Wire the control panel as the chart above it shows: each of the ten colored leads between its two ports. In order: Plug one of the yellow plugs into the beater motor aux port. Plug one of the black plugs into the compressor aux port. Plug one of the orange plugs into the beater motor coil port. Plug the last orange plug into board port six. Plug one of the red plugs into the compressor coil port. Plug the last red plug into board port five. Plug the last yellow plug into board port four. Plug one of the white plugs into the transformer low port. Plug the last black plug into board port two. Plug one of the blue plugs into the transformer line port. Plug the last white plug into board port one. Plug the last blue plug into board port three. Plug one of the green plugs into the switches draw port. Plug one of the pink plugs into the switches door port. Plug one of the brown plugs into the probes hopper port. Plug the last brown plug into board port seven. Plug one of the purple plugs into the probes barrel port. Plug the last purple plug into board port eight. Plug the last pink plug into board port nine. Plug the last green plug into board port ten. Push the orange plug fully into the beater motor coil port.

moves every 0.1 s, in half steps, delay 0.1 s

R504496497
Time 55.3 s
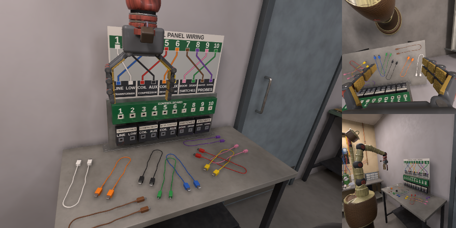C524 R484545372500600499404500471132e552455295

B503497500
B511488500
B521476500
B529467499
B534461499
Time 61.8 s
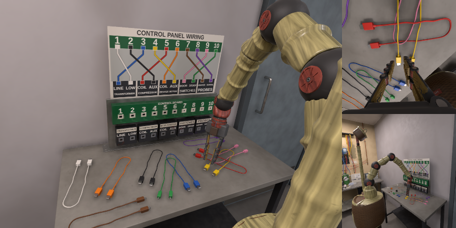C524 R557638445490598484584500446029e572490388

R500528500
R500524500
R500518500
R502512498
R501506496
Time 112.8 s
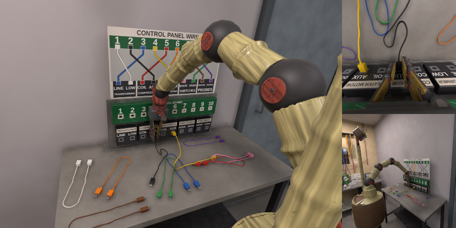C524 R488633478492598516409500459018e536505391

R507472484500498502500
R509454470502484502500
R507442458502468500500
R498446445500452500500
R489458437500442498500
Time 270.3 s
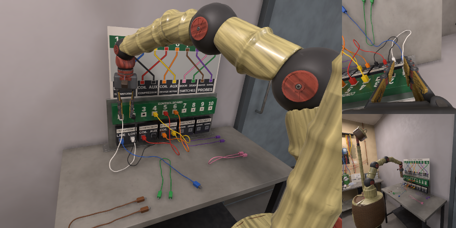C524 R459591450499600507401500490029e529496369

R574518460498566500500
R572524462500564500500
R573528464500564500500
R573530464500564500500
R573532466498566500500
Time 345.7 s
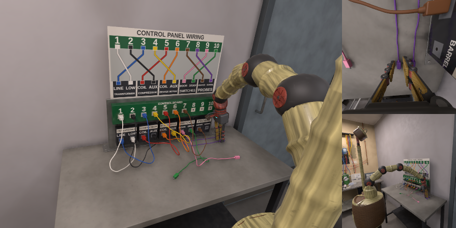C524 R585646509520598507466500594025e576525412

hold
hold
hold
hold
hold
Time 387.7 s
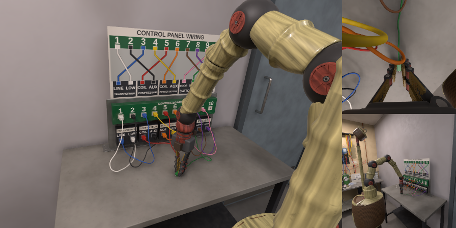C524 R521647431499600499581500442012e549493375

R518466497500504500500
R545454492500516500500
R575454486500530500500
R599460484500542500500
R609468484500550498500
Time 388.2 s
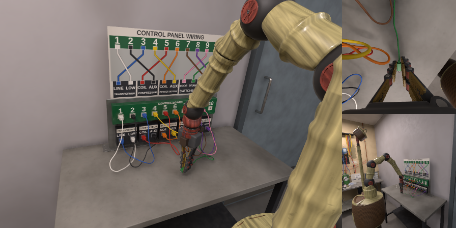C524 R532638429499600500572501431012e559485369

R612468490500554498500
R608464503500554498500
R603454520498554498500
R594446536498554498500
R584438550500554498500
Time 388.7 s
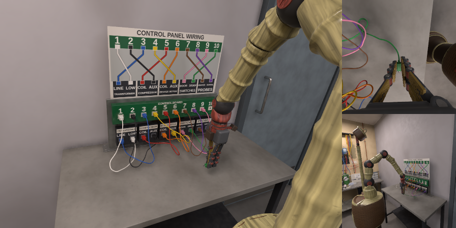C524 R559629430498600500532500405012e572478364

R574434560499554496500
R564428570499554496500
R554428575500554498500
R545430581500554500500
R540434586500552500500
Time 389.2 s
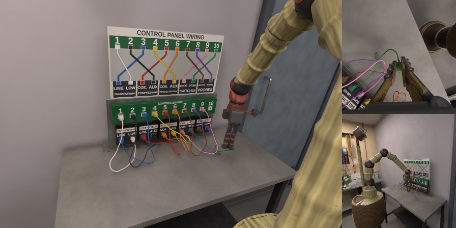C524 R576612447499600500484500401012e579477367

R531440592502552498500
R520448598502554498500
R508458602502554498500
R497468606502552500500
R483478609502552500500
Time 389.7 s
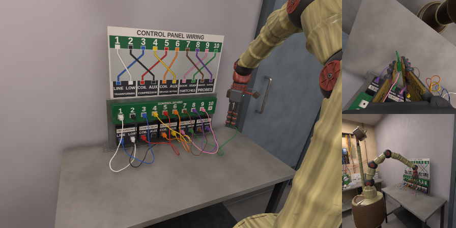C524 R581599473500600499440499420012e581484381

R473488609502554500500
R462498604502554500500
R460506595502546502500
R465506577504532501500
R474504556504518501500
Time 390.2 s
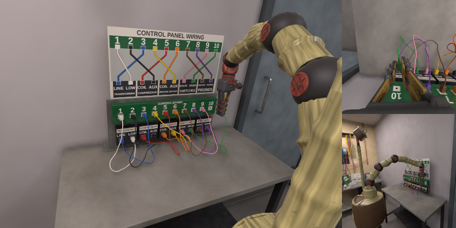C524 R574598498500600498413499451012e578498398

R478500537504510499500
R486500523502504500500
R490498514
R495500507
R496498503
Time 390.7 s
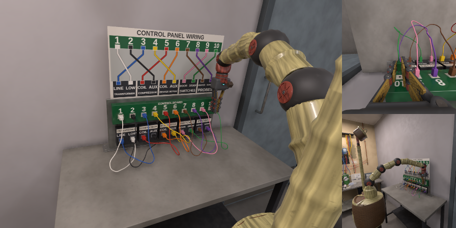C524 R569599509500600500409500459012e575508406

hold
hold
hold
hold
hold
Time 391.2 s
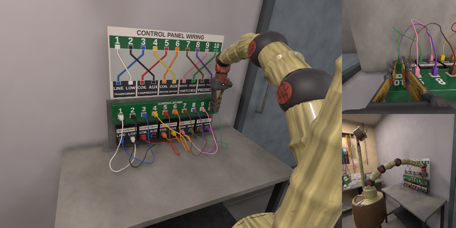C524 R569599509500600500409500459012e575508406

hold
R497496496
hold
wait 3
R500496498
R498494500
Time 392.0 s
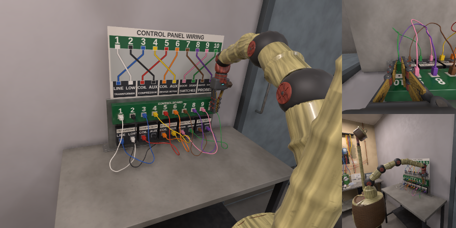C524 R569600509500600500409500459012e575508406

R498494502
hold
R498496498
R500496498
hold
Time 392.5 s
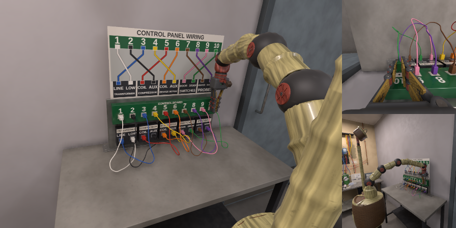C524 R569599510500600500409500459012e575509406

hold
hold
R499496496500498502500
R498496498
R498496502498498500500
R497498505
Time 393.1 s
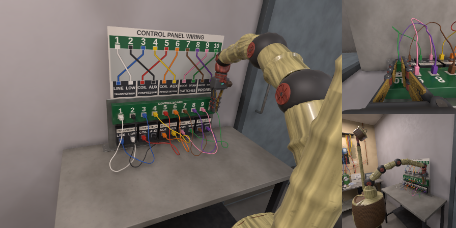C524 R568599511499600500409499458012e575510407

R495498507500500500500
R493496507
R495494507
R494494509
R492494512
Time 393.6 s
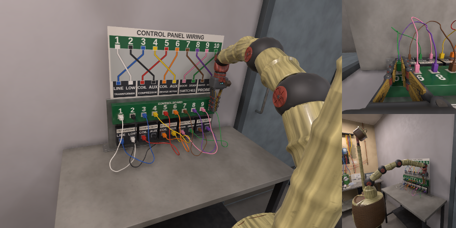C524 R568599513499600498409499458012e575514410

R492494514504500501500
R499498496502500502500
hold
R501498494502500500500
hold
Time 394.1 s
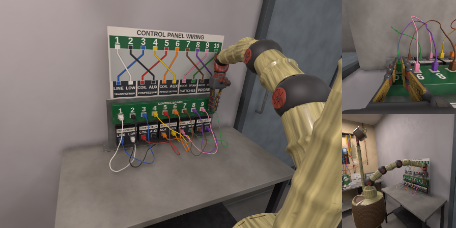C524 R567599513499600499409499458012e575514410

hold
hold
R499496496502500500500
hold
hold
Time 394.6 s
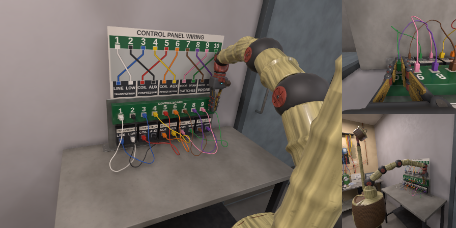C524 R567599513499600500409499458012e575512409

R499496496
R498494498
R496494503
R495492507502498500500
R494492511
R492492514506500501500
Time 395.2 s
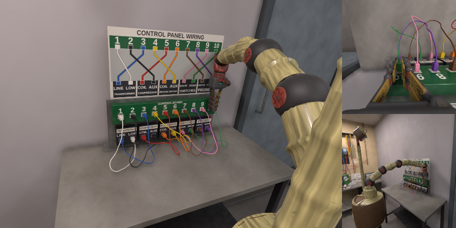C524 R567599513500600499409499458012e574514410

R491490518
R489490520507500503500
R489488518507500503500
R488488523
R500498498500500500500
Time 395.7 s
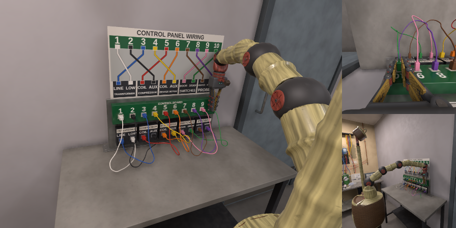C524 R567599514500600498409499458012e574518412

hold
hold
hold
hold
hold
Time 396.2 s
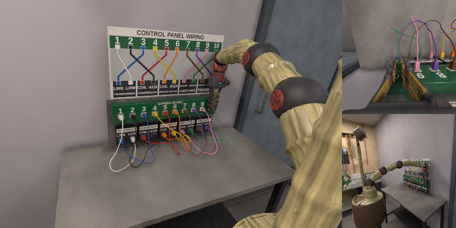C524 R567599514500600498410499457012e574516411

hold
hold
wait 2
R499496496502500500510
hold
hold
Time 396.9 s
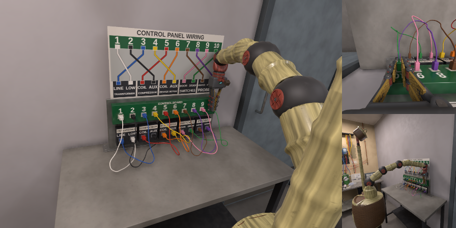C524 R567599514500600498410499457012e574516411

hold
hold
hold
R501494494
R502486489
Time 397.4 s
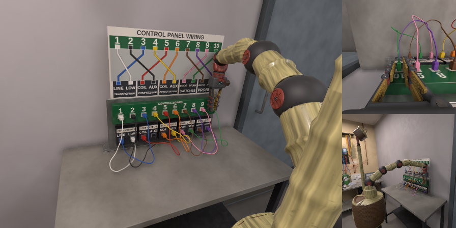C524 R567599514500600498410499457023e574515410

R504476479
R502458457
R496448436502500500500
R482450422508498497500
R468464416515496495500
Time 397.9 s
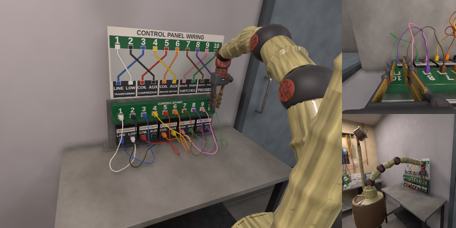C524 R567591505500600500410500457023e575503403

R456478415519494492500
R445484412525492491500
R436490408527492491500
R431492403529492491500
R431494401529492491500
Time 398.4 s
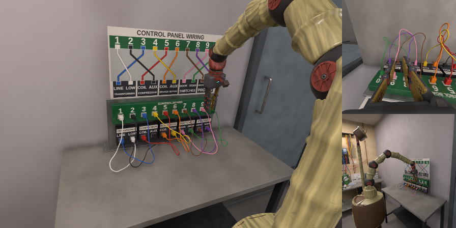C524 R553587480507597525413518454023e568476369

R428500403527492491500
R426504408527492491500
R421508413529492491500
R418512415529492491500
R414518420529492491500
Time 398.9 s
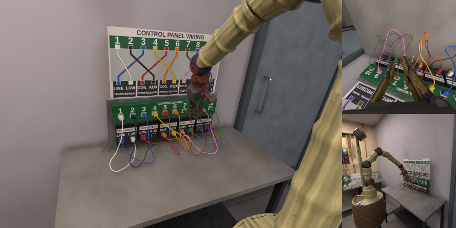C524 R535589458513587548418537455023e564470348

R410524429527492491500e466514470
R405532438527492493500e455522486
R402538451529490493500
R403548459529490491500
R406548476531492492500
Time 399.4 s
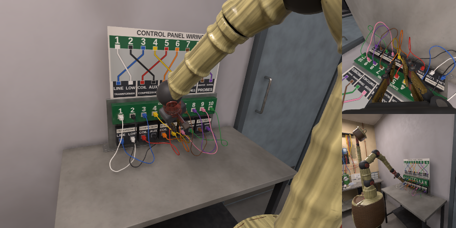C524 R507599441515568572427556462023e552479339

R417562501531492492500
R439572533527492493500
R476570569517494495500
R508560588508496499500
R523548581
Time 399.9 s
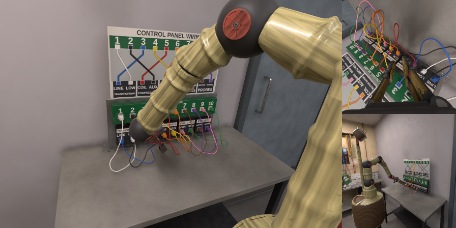C524 R494616452515552584432567470023e535499350

R522536565
R520530553
R517526548502500500508
R518526543
R517522538
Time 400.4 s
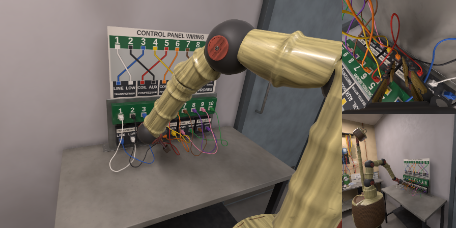C524 R497624465515552584432568471023e534506358

R516516532
R513510524
R509508517
R506504511
hold
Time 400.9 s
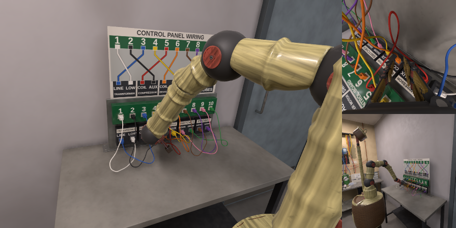C524 R499629472515551584432568471031e534511364

hold
R504496499
hold
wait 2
R506496499
hold
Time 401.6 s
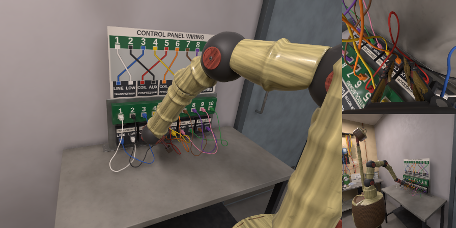C524 R500629472515552584432568471031e534512364

hold
hold
hold
R504498501
R505500505498500500500
R505502507
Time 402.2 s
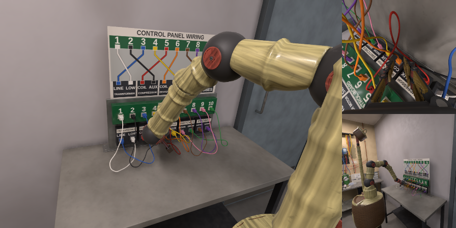C524 R500629473515552584432567471031e534512364

R506500509
R508500509
R508500509500498502500
R506502509
R506502509
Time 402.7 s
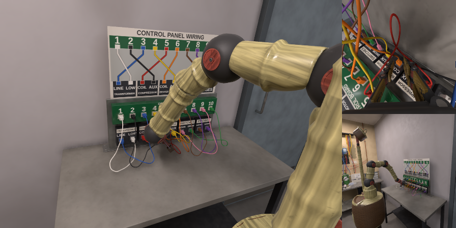C524 R501631476514553584432567470031e535513366

R505502507
R505502507
R505502507
R506502509
R506504509
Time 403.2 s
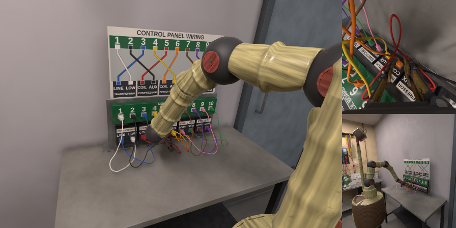C524 R502632478514553584432567469031e535514368

R506502509
R505502507
R505502507
R505504507
hold
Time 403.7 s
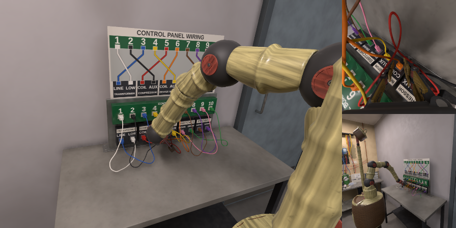C524 R503634481514553584432567470031e535517370

R502498500500500500500
hold
R502496498500500500469
R502496500
hold
hold
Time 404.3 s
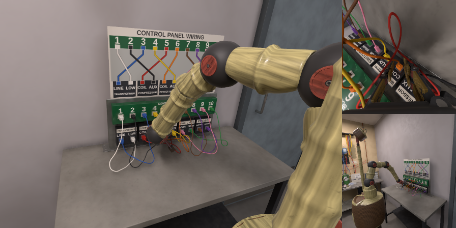C524 R503634481514553584432567470031e535517370

hold
hold
hold
hold
hold
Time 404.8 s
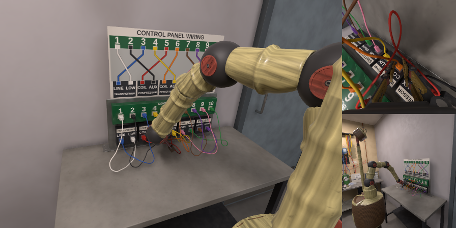C524 R503635481514553584432567469023e535517370

hold
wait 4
R502496500
R502496502
R501496506
R499494508
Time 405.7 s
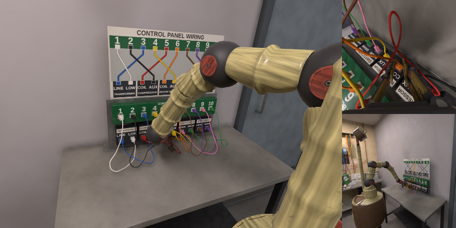C524 R503635481514553584432567469022e534517370

R496494513
R495492515
R493492520
R494490521
R494488521
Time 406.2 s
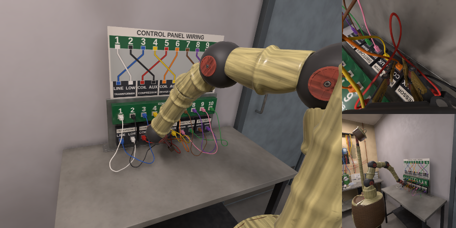C524 R502635482515553583432567469022e534518371

R492488522
R490486524
R502498500500500500500
R504496499502500502500
hold
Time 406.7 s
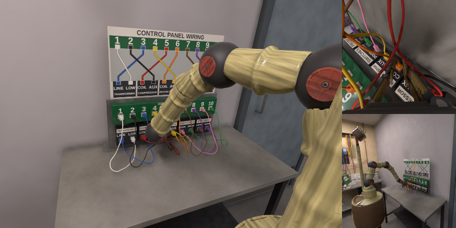C524 R502635482515554583432567469022e534517371

hold
hold
hold
R502494502
hold
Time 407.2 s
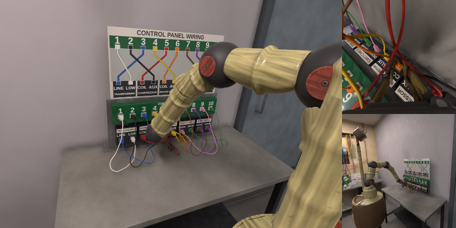C524 R502635482514553583432567469022e534517371

R504492501
hold
hold
hold
hold
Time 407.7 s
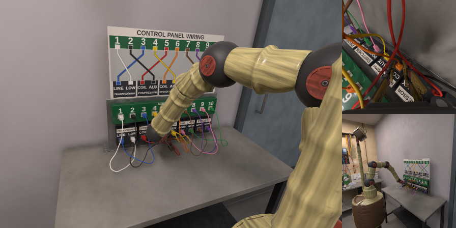C524 R502635482514554583432567469022e534517371

hold
hold
hold
hold
hold
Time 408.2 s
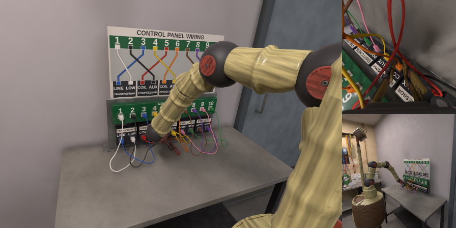C524 R502635482514554583432567469022e534517371

R506494497
R507494493
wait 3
R505492495
R504492497502502502510
R504492497502502502508
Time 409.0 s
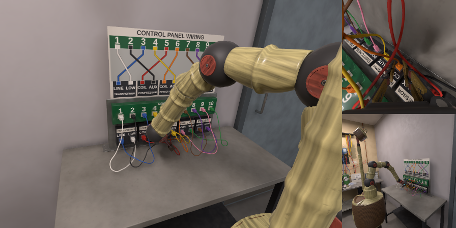C524 R502635482514554583432566469022e535517371

hold
hold
R502496498502500500500
hold
hold
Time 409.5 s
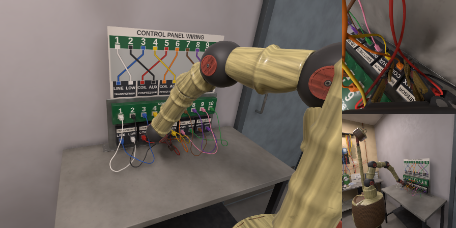C524 R502634482514553584432567470030e534517371

R501494496
R502490487
R498482478
R495474470
R490466465
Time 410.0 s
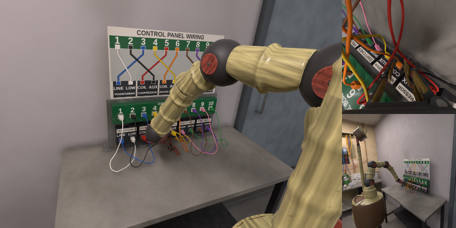C524 R501631478514553584432567470030e534514368

R487464460
R485458454
R486454446
R487452437
R488450433
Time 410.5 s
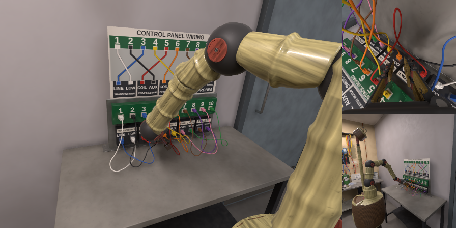C524 R497623467514553584432567469030e535507361

R487448427
R484444424500502500530
R480440424
R477438429
R477444441
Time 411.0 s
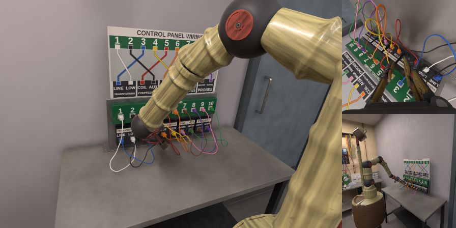C524 R493609448514552584432567470030e537496347

R478450455
R480462471
R487474482
R494484491500500500500
hold
